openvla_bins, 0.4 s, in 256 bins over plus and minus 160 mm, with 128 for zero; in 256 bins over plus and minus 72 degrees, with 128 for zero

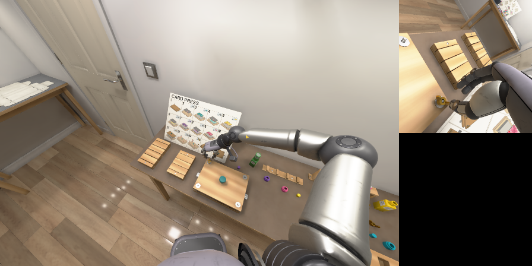R 51 117 665, 0 66 75, -98 -14 12, 20, tips 13 23 104, 20 56 105, 5 56 105, -8 33 55. Base. Head -5 49. Camera 1493, 0 -66 -75

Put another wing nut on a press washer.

128 128 128 128 128 128 63 128 128 128 128 128 128 128 128 128 128 128 128 128 128 128 128 128
